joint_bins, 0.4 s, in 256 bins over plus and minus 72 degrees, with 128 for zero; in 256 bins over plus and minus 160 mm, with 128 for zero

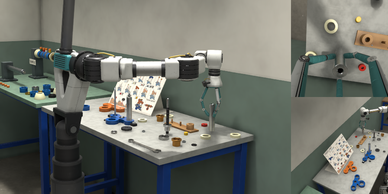R joints 98 44 -91 86 91 -91 -28, 684 -287 98, 0 0 -100, 34 94 0, 23, tips 0 -18 198, 16 10 199, -15 9 199. Torso joints 286. Base. Camera -895 -1839 644, 58 79 -21, 80 -59 1

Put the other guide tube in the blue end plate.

133 124 131 146 133 123 151 12 128 132 126 123 125 124 133 126 124 128 128 128 128
